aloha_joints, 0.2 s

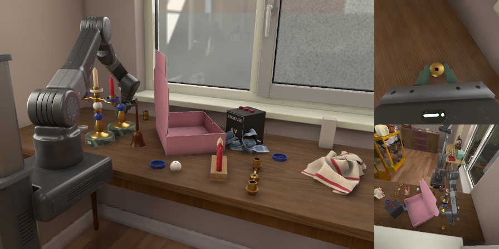R joints -17 65 57 36 43 106, 724 246 889, 21 49 -85, 92 -39 0, 36. Torso joints 535. Base. Camera -624 -757 1373, 87 39 -31, 41 -91 2
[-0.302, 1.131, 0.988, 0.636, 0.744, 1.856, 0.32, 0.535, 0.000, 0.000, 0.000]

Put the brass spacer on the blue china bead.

[-0.294, 1.051, 1.051, 0.627, 0.763, 1.862, 0.24, 0.535, 0.000, 0.000, 0.000]
